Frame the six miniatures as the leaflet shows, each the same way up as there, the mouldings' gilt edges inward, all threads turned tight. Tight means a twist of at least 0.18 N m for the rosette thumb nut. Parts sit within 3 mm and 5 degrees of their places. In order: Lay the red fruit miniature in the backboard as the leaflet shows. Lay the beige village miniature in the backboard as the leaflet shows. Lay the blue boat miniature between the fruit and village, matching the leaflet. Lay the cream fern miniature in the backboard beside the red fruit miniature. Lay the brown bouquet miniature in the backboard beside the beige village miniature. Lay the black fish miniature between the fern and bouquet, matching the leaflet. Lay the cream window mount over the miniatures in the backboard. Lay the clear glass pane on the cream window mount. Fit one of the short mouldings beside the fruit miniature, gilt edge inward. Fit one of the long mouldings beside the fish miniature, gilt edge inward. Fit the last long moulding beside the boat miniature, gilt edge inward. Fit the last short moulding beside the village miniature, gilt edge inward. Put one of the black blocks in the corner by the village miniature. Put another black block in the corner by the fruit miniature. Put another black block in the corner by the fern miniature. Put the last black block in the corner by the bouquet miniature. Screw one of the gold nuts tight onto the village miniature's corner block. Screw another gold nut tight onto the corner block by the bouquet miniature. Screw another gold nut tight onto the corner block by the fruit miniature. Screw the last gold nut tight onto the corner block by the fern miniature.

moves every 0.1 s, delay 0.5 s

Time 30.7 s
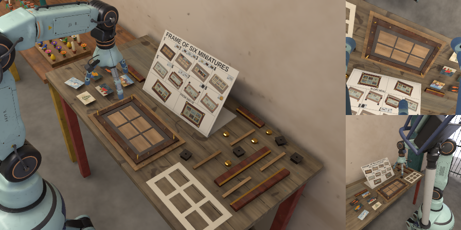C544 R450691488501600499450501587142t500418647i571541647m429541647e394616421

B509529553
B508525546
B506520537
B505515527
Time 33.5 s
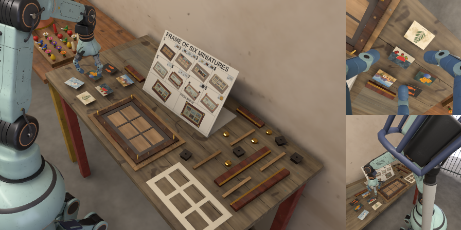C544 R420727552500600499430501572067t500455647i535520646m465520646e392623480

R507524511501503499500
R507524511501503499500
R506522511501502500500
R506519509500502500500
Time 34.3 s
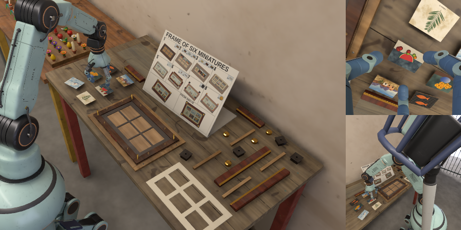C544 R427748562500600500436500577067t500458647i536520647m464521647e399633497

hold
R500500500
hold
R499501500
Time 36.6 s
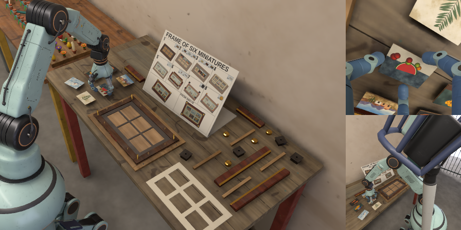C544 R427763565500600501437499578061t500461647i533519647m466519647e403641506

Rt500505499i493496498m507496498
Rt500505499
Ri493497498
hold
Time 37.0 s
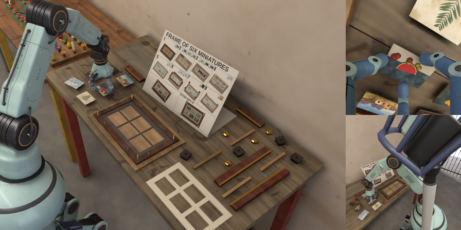C544 R427763565500600501437499578054t500467647i531517647m469518647e403641506

R500500500
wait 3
R500490500
R502480497
R513481485
R526488471500501500500
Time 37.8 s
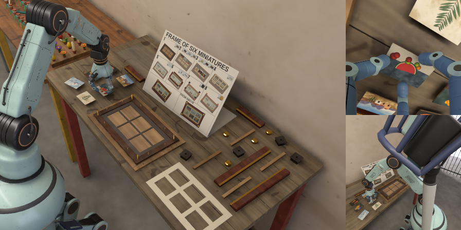C544 R427763565500600501437499578051t500469646i531516647m469516647e403641506

R534495462
R537499458499501500500
R538500456499502500500
R538500457
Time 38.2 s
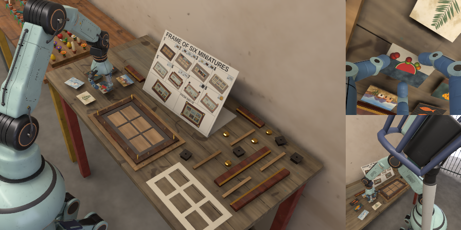C544 R428758564500600501437499577051t500469646i530516647m469516647e402639504

R537500458
R535501460500501499500
R525505471
R515509483
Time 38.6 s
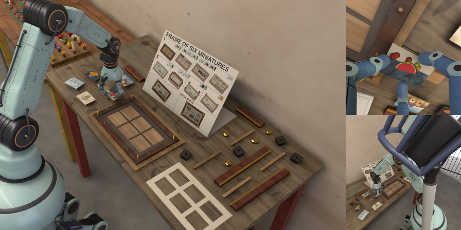C544 R443756547499600501438499579051t500469646i530516647m469516647e406635495

R507507492
R502503498
hold
R500500500499500500500
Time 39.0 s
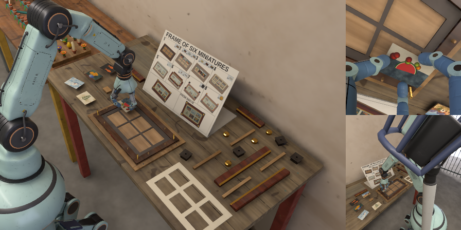C544 R457756529499600501440499580051t500469646i530516647m469516647e411632487

hold
hold
R499505500
R499509500
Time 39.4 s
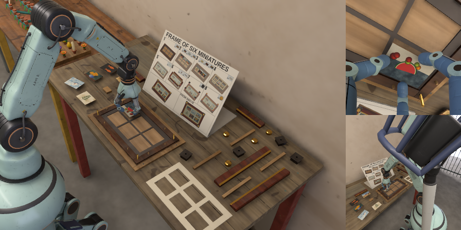C544 R460758525500600501439499580051t500469646i530516647m469516647e413633486

R499508500
R499505500
R499504500
hold
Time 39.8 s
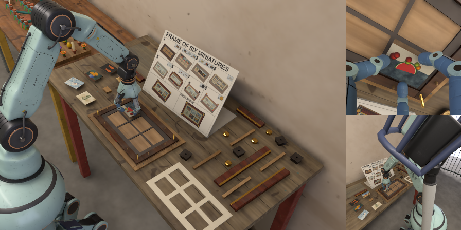C544 R460759525500600500439500580051t500469646i530516647m469516647e413634487

hold
hold
Rt500501499i494498498m506498498
Rt500496500i499501499m501501499
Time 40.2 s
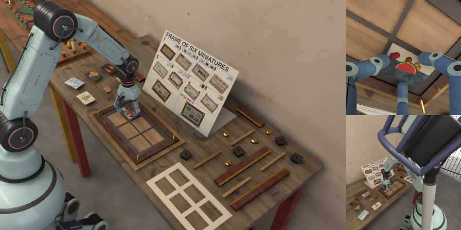C544 R460762525500600500439500580051t500469646i530516647m469516647e415635488

Rt500491501i504504500m496504500
Rt500490501i506505500m495505500
Ri506504500m495504500
hold
Ri501501500
hold
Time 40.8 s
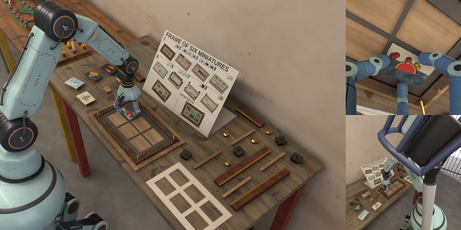C544 R460762525500600500439500580051t500468646i531516647m469516647e415635488

hold
hold
Rt500512500i490494500m510494500
hold
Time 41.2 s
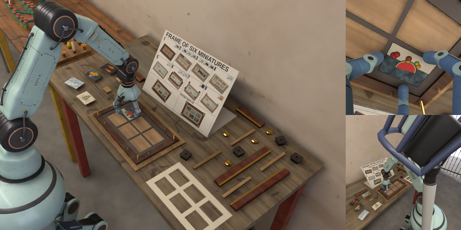C544 R460762525500600500439500580067t500459647i536521647m464521647e415635488

Rt500507500i493496500m507496500
Rt500504499i494497499m505497499
R500501500t500502500i497499500m503498500
Rt500504499i496498499m504498499
Rt500499500i501500500m499500500
Rt500499500i500500501m500500501
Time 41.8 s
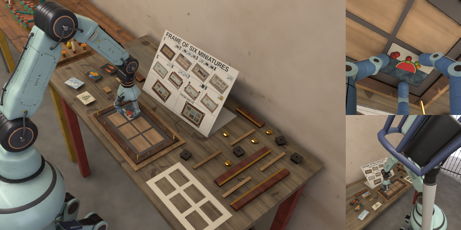C544 R460762525500600500439500580049t500469647i529516647m472517647e415635488

Rt500499501i501500501
R501500500
hold
hold
hold
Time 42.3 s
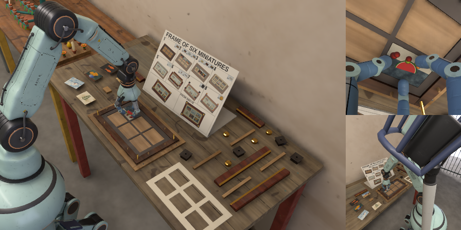C544 R460762525500600500439500580042t500471646i525514646m475514646e415635488

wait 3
R500500500500501500500
hold
R500500499
R500500499500501500500
hold
hold
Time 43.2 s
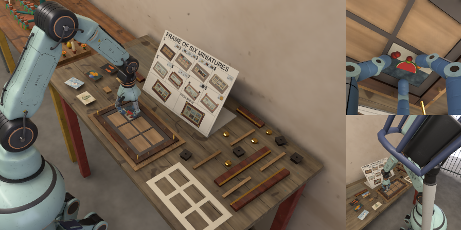C544 R460762525500600500439500580042t500471647i526514647m475514647e415635488

Rt500495500i504503500m496503500
Rt500487500i511507500m489507500
hold
Rm491505499
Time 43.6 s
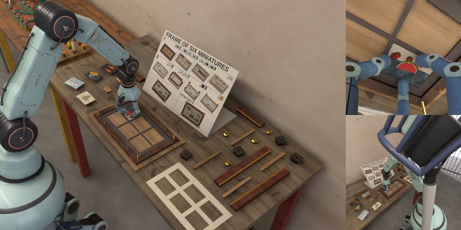C544 R460762525500600500441500580042t500471647i526514647m475514647e415635488

hold
Rm498501500
hold
Rm501499500
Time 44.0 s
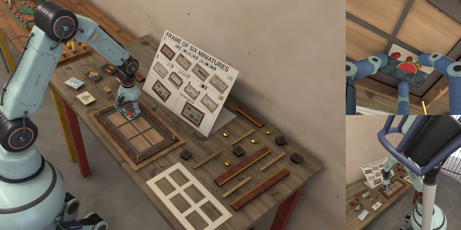C544 R460762525500600500441500581057t500462647i532518647m469518647e415635488

Rm501499500
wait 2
R499487501
R499474504
R496468517
R493471532
R491483544
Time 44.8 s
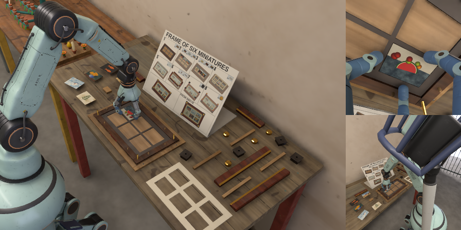C544 R460762525500600500441500581068t500458647i536521647m464521647e415635488

R489494551
R489499554
R489500553
R488501554
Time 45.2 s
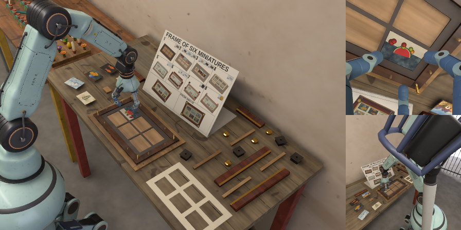C544 R459751530500600500441500581068t500458647i536521647m464521647e411632486

R488501553
R489501552
R490502548
R493509533
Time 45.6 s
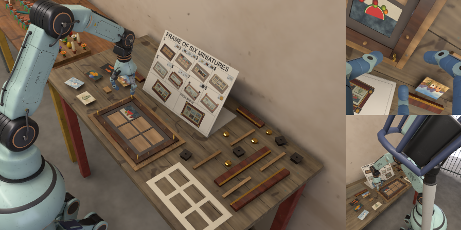C544 R455748552500600499441501581068t500458647i536521647m464521647e410636494

R496515517
R499511506
R500504501501501500500
R500500500
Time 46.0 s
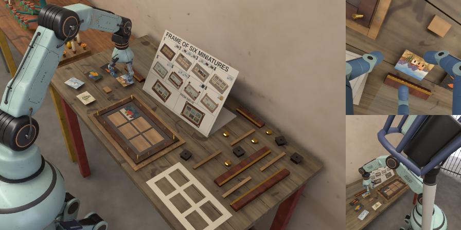C544 R450749575500600499441501581068t500458647i536521647m464521647e411646507

hold
R501502500
R502511500
R502519500
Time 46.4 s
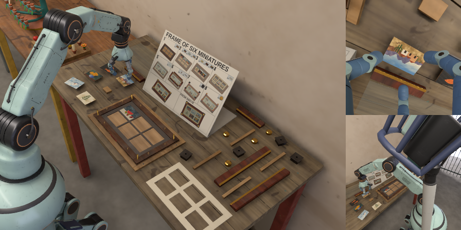C544 R449753582500600500441500581068t500458647i536521647m464521647e411654513

R502520500
R501515500500501500500
R500510499
R500506499
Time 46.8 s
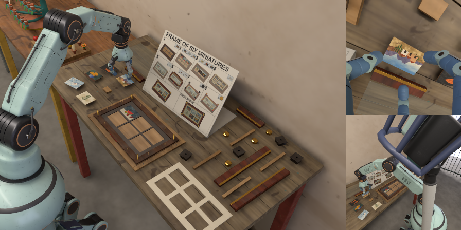C544 R449754582500600500442500581068t500458647i536521647m464521647e411654513

R500504500
hold
hold
R500500500
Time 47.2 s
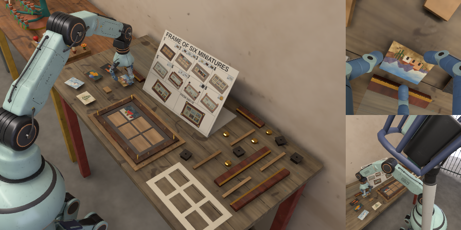C544 R450761582500600500442500582068t500458647i536521647m464521647e413657515

hold
hold
R500501500
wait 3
Rt500506500i495497500m504497500
hold
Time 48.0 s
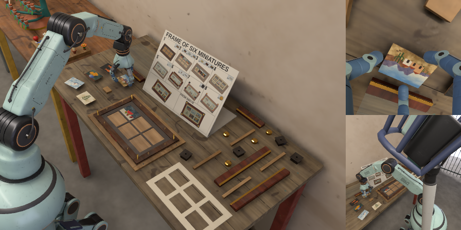C544 R450763582500600500442500582068t500458647i536521647m464521647e413658516

Rt500506500m504498500
Rt500506500i495497500m505498500
Rt500506500i495497500m505498500
Rt500501500i495497500m505497500
Ri495497500m502499500
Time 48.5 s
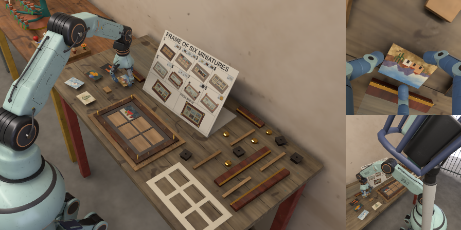C544 R450763582500600500442500582063t500461647i535520647m465520647e413658516

Rt500504499i495498499m504498499
Rt500508498i492496497m508496497
hold
hold
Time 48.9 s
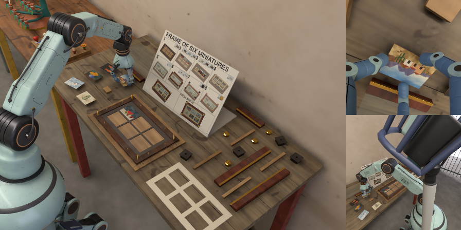C544 R450763582500600500442500582053t500467647i530517647m469518647e413658516

hold
hold
hold
R500500500
hold
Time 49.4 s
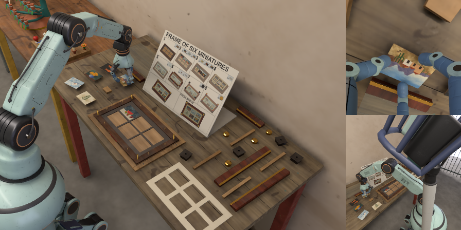C544 R450763582500600500442500582050t500470646i530516647m469517647e413658516

hold
R500490500
R501479499
R503469493
R507465483
R514475467500499500500
R520491454
R523499449
R523500449
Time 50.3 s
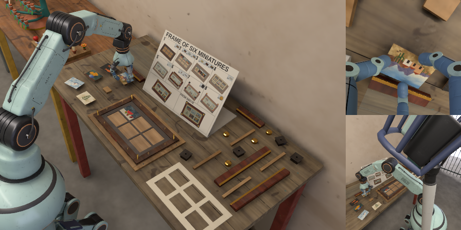C544 R450759582500600500442500582050t500470646i530516647m469517647e412656514

R522500448499499500500
R523500447
R522500449
R522500449
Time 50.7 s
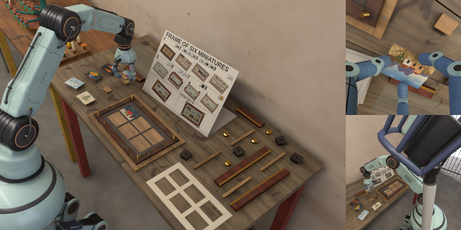C544 R455749569500600501442500581050t500470646i530516647m469517647e412645504

R523500448500499500500
R523500448
R522500449
R522500449
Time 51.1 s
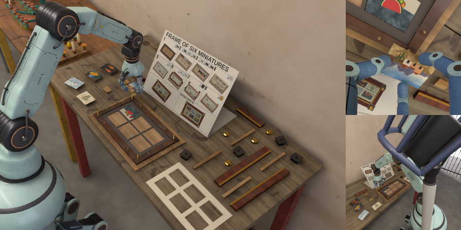C544 R465749545500600501441499581050t500470646i530516647m469517647e414638493

R522501448499499499500
R521503450
R519511458
R514521467
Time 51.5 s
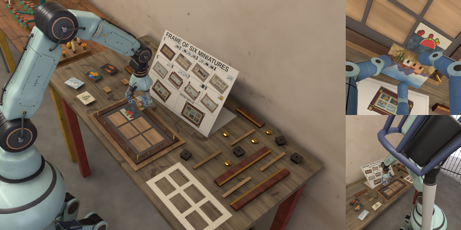C544 R474749522499600501440499580050t500470646i530516647m469517647e416634483

R508526481
R503523493
R501514499
hold
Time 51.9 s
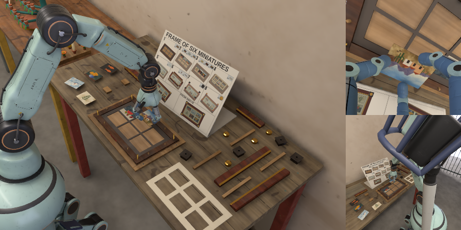C544 R483749500500600501439499580050t500470646i530516647m469517647e419632475

hold
hold
R499502499
R498504499
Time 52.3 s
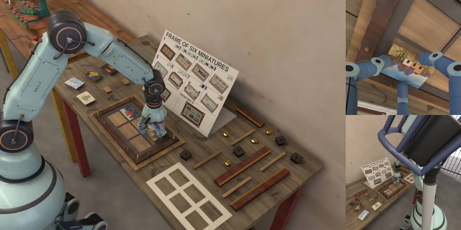C544 R487759490499600501439499579050t500470646i530516647m469517647e426636474

R499505499
R499503499
R499502499
hold
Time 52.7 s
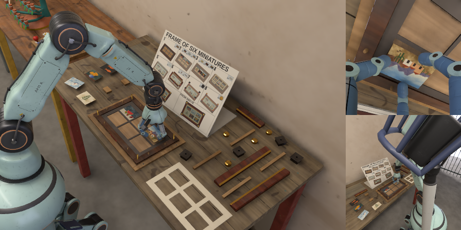C544 R487760490500600501439499579050t500470646i530516647m469517647e427636474

hold
hold
Rt500502499i493497498m507497498
Rt500496500i498500499m502500499
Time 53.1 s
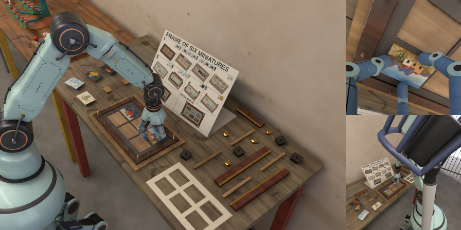C544 R486762490500600501439499580050t500470646i530516647m469517647e427637475

Rt500490501i504504500m497503500
Rt500488501i506505500m495505500
Ri506505500m494504500
Rm497502500
Ri502501500
hold
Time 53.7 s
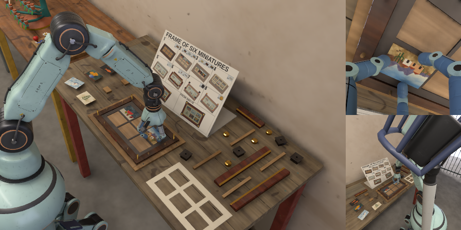C544 R486762490500600501439499580051t500468646i530516647m469516646e427637475

hold
hold
R496489503
R490479509500499500500
R477483520500498500500
